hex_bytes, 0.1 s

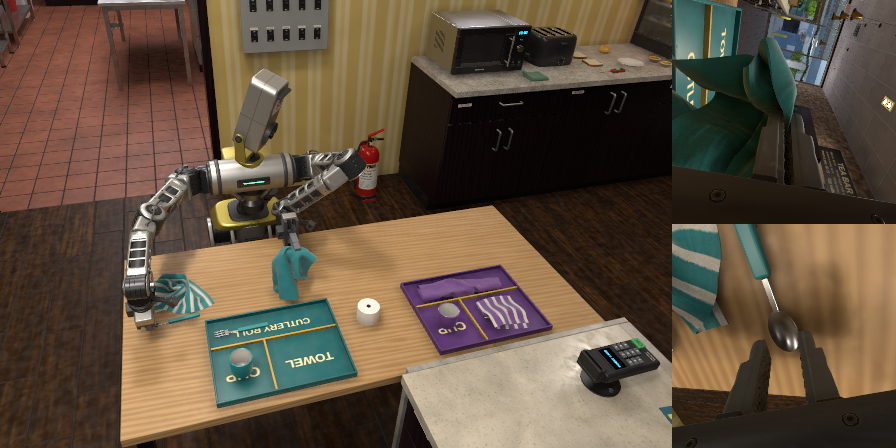R -498 1146 1072, -10 95 31, 28 32 -90, 24. L -79 1026 1283, 30 3 -95, 1 -100 -3, 3. Base. Camera 1178, 2 58 81, 100 -4 0

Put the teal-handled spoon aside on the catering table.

8167E178E7C183A7EFC7B7FE8167FE83C7FD7C6F75800800800
